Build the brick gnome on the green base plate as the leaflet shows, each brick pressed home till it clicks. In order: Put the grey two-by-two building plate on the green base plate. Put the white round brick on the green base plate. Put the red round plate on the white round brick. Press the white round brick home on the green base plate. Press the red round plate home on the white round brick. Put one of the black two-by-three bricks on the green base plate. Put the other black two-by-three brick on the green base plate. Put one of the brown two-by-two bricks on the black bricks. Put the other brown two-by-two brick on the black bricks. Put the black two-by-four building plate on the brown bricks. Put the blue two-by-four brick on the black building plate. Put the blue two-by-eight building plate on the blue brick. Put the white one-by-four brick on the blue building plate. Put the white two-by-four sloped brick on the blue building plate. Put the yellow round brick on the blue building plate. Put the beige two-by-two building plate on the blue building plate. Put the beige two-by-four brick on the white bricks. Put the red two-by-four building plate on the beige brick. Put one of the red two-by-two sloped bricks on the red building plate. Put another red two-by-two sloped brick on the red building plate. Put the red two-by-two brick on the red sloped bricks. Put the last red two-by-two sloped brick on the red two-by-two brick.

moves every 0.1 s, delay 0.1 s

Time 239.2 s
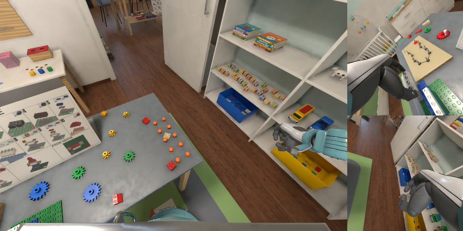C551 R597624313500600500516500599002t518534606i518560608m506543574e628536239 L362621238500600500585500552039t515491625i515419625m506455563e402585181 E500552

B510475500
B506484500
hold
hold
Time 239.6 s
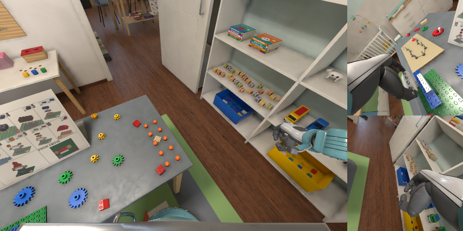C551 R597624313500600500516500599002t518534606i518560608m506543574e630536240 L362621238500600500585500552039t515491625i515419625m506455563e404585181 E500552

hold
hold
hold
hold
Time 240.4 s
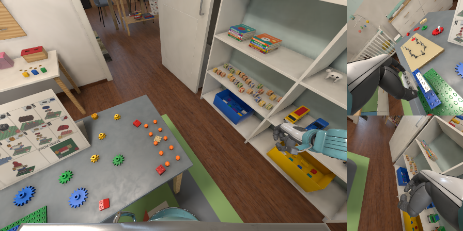C551 R597624313500600500516500599002t518534606i518560608m506543574e631536240 L362625238500600500585500552039t515491625i515419625m506455563e405585182 E500552

L502523501
L501514500
hold
hold
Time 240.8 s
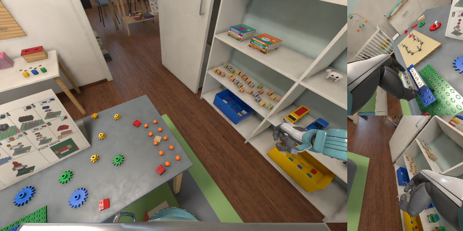C551 R597624313500600500516500599002t518534606i518560608m506543574e631536240 L363632238500600500586500552039t516491625i515419625m506455563e408587182 E500552

hold
L498503503
L496506505500501500500
L496506504
L498504501e497498500
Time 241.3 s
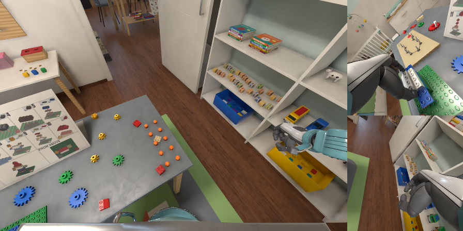C551 R597624313500600500516500599002t518534606i518560608m506543574e631536240 L362634240500600500586500551039t516491625i515419625m506455563e407588183 E500552

L500503500
L500504500
L500504499
L500503498
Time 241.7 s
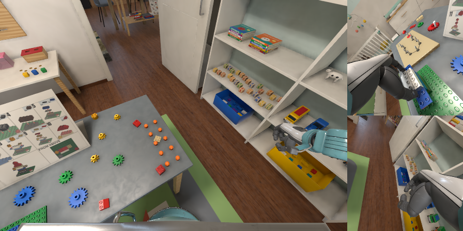C551 R597624313500600500516500599002t518534606i518560608m506543574e631536240 L361635240500600500586500551040t516492625i515419625m506455563e406588183 E500552

hold
L500503499
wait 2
L500504499t501470495i502527494
L501507499t502464493i503532492
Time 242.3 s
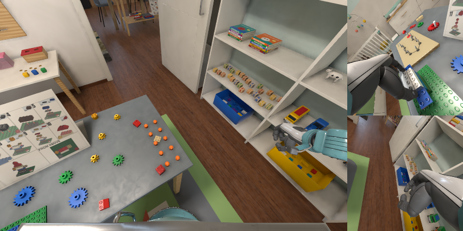C551 R597624313500600500516500599002t518534606i518560608m506543574e631536240 L361635240500600500586500551040t516492625i515419625m506455563e407587183 E500552

L501509499i504533492
L501510499t502464493
L501510498
L501511499
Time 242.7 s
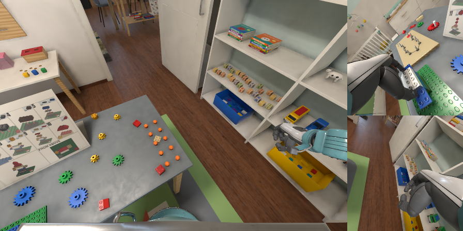C551 R597624313500600500516500599002t518534606i518560608m506543574e630536240 L361636240499600501586500551039t516491624i516420625m506455563e407588183 E500552

L501512499
L501513499
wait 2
Rt500499501i500501502m500500501
Rt500493508i498510511m500500509
Rt500476517i499526517m498514535
Rt500462516i503538513m499537547
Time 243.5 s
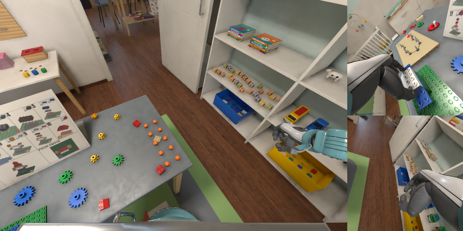C551 R597624313500600500516500599006t518532609i518563612m506543577e630536240 L361636240499600501586501551039t516491624i516420625m506455563e407588183 E500552

Rt500464507i507533504m500558537
Rt498478500i506518499m502543516
Rt497490498i504506499m502525502
Rm501512499
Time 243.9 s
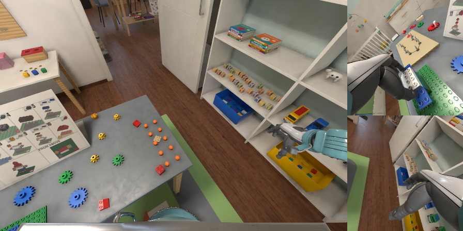C551 R597624313500600500516500599093t517492624i522604625m506595626e630536240 L361636240499600501586501551039t516491624i516420625m506455563e407588183 E500552

hold
Ri500501500
Rt500508501i500496501m500495500 L501511499t501476497i502523496
Rt500509501i500495501 L500506499t500494500i500505500
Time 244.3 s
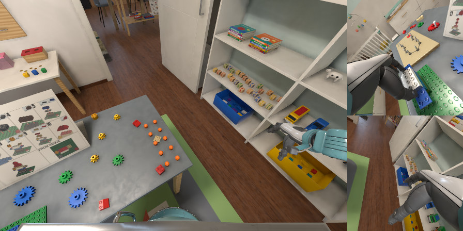C551 R597624313500600500516500599096t515488623i524605625m506606625e630536240 L361636240499600501586501551039t516491624i516420625m506455563e407588183 E500552

Ri500494500m500495500 L500501500499500500500t500501500i500499500
Rt500505500i500496500m500495500 L500500500t500501500i500499500
Rt500505500i500496500m500495500 Lt500501500i500498500
Rt500506500i500495500m500495500 Lt500502500i500498500
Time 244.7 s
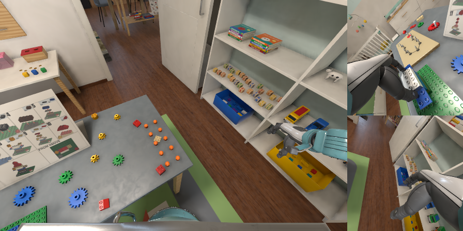C551 R597624313500600500516500599086t515498624i524597625m506600625e631536240 L362636240499600500586501551042t516494624i516418625m506455563e407588183 E500552

R501500503t500506500m500495500 L500497500t500505500i500492500m500501503
R505500511500498500500t500506500i500496500m500495500e499501505 L500487500t499504500i500493500m500501507e500500500
R510501520500496500500t500506500i500496500m500495500e497489519 L500475502500502500500t499501500m500502507e493494498
R514501533500492500500t500505500i500496500m500495500e491476536 L500464508500506500500m500500506e484489499
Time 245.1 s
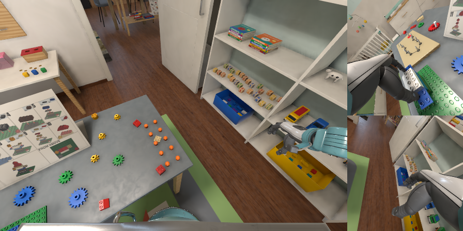C551 R598624315500600500516500599073t515505624i524592625m506593625e631537240 L362634240499600500586501551049t516498624i516411625m506456566e407588183 E500552

R517500544500488500500t500505500i500496500m500495500 L499460518500513500500m500500505e477489504
R519500551500485500500t500504500i500496500m500495500 L499467536500521499500t500499500e469493514
R521500553500484500500t500504500i500495500m500495500 L499479550500527499500e464494523
R519499551500485500500t500504500i500495500m500495500 L498491556500530500500e465493524
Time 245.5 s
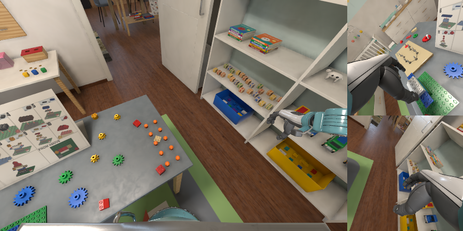C551 R605624332500600500500500600061t515511624i524587626m506587625e625526259 L361618248499600501594501534049t515497624i516410625m506457573e398584185 E500552

R517499544501488500500t500504500i500495500m500495500 L499498554500532500500e470491522
R513499533501492500500t500503500i500495500m500495500 L501500551500533500500e474489519
R509499522501496500500t500503500i500495500m500495500 L504500549500533500500
Rt500503500i500495500m500495500 L508500547501533500500
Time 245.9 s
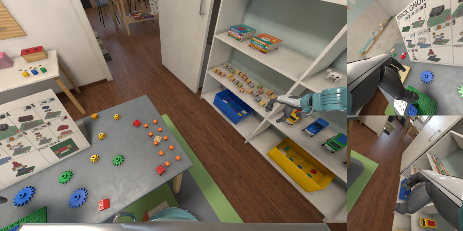C551 R613624350500600500482500598050t515515624i524581626m506580625e611522280 L362616270499600500599501489049t515497624i516410625m506457574e385580195 E500552

R501500503500500500500t500503500i500495500m500495500 L514500545501533499500
Rt500503500i500495500m500495500 L520501541500533499500
Rt500504500i500495500m500495500 L526501539500533500500e482487518
Ri500495500m500495500 L532501537501533500500e483486519
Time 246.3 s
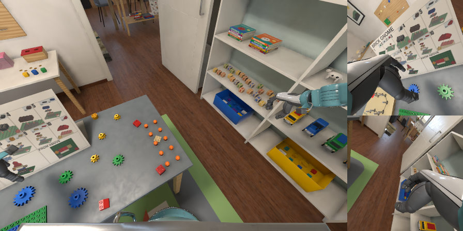C551 R614624352500600500481500598041t515519624i524574626m506574625e609523283 L367616289500600499583500444049t515497624i516410625m506457574e377576203 E500552

Rt500504500i500494500m500495500 L537501535501533499500e483485522
Rt500504500i500494500m500495500 L541501536501533499500
Rt500504500i500494500m500495500 L542502537501531499500
Rt500504500i500494500m500495500 L541507535501528499500
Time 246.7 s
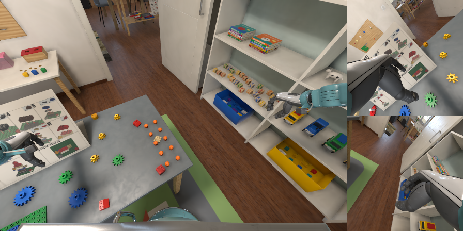C551 R614624352500600500481500598030t515523624i524567626m506568625e609523283 L383616304499600499548500412049t515497624i516410625m506457574e369569214 E500552

Rt500504500i500494500m500495500 L535512529500523499500
Rt500504500i500494500m500495500 L521518517500515499500e492486526
Rt500505500i500494500m500495500 L508519508501509499500
Rt500505500m500495500 L502512502
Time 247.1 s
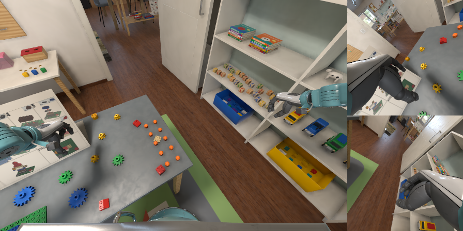C551 R614624352500600500481500598018t516528624i524560626m506561625e609523283 L396620316499600499517499401049t515497624i516410625m506457574e363562229 E500552

Rt499505500 L501504500
Rt499505500 L500501500500500500500
Rt500505500
Rt500503499i500499499m500498499
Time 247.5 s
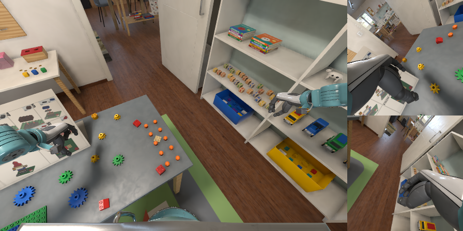C551 R614624352500600500481500598008t515534624i524556626m506557625e609523283 L397624316499600500513500401049t515497624i516410625m506457574e363562230 E500552

Rt500501500i500501500m501500500 L500500500
Rt500501500i500501500
Rm500501500 B500502503
B501504510
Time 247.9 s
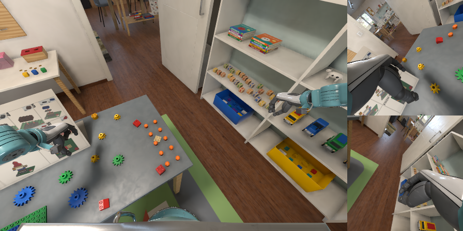C551 R614624352500600500481500598005t515537624i524556625m507556625e609523283 L397624316499600500513500401049t515497624i516410625m506457574e363562230 E500552

B502507520
B503511530
B503514538
B504517546
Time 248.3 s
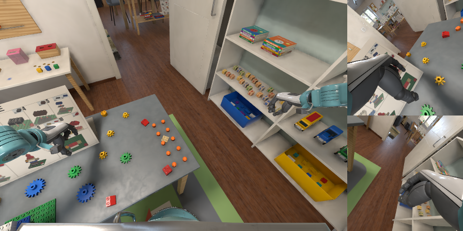C551 R614624352500600500481500598004t515537624i524556625m506557625e610523281 L397623316499600500513500401049t515497624i516410625m506457574e364562232 E500552

B505520554
B505523561
B505525566
B506526571
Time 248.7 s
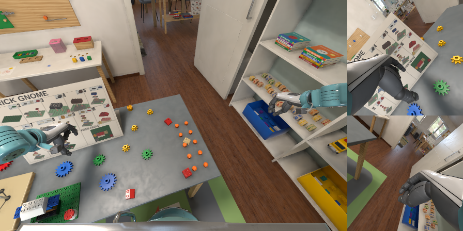C551 R614624352500600500481500598004t515537624i524556625m506557625e612523279 L397624316499600500513500401049t515497624i516410625m506457574e365562233 E500552

B506527575
B506529578
B506530579
B506530580
